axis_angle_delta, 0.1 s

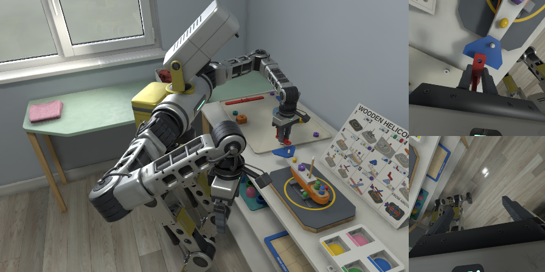R 331 -399 340, 0 0 -100, 0 -100 0, 110. L 395 229 141, -1 0 -100, -61 -79 0, 23. Base. Camera 476 -904 917, -30 77 -57, 94 34 -4

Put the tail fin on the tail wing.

right position: 0.0 0.0 0.0
left position: 1.1 -2.2 0.9; rotation: 0.00 0.00 -1.00 11.2; gripper: 0.0
base: 0.0 0.0 0.0
